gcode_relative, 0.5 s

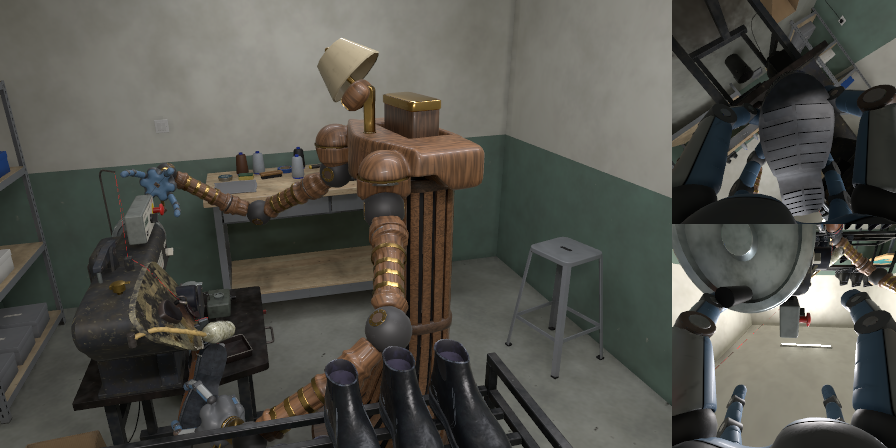R 761 -258 1293, 18 98 -1, -70 13 70, 195, tips 0 -107 180, 110 0 179, 0 110 179, -110 0 179. L 684 371 842, 37 -88 -29, 91 40 -8, 96, tips 0 78 178, 38 -8 178, 1 -37 178, -76 13 178. Base. Camera 634 1615 1823, -26 -90 -36, -96 29 -4

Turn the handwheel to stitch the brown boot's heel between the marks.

T1 G91 G1 X-66.7 Y6.4 Z-21.1
T1 M100 (thumb) 0.0 -2.6 -0.9
T2 G91 G1 X0.2 Y0.4 Z0.8 A-0.2 B0.4 C0.5 S80.9
